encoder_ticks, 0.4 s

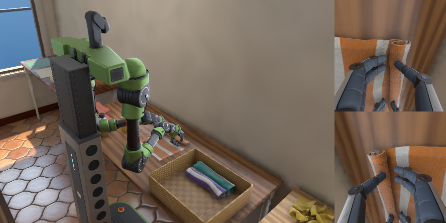R joints -25 -11 109 -35 -43 -141, 517 -92 832, 40 -1 -92, -92 1 -40, 17, tips 0 -18 146, 12 17 146, -12 16 146. L joints -29 -10 109 -38 -44 -137, 511 65 833, 40 -1 -91, 91 -1 40, 17, tips 0 18 146, 12 -16 146, -12 -16 147. Torso joints 629. Base. Camera -574 -1198 1920, 58 66 -48, 75 -66 1
1763,1925,3293,1652,1557,443,17,0,-18,146,12,17,146,-12,16,146,1715,1933,3285,1617,1544,485,17,0,18,146,12,-16,146,-12,-16,147,629,0,0,2048

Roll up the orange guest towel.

1780,1961,3302,1767,1439,340,28,0,-23,145,12,22,146,-12,22,146,1735,1967,3292,1737,1436,383,28,0,23,146,12,-22,146,-12,-22,147,629,0,0,2048
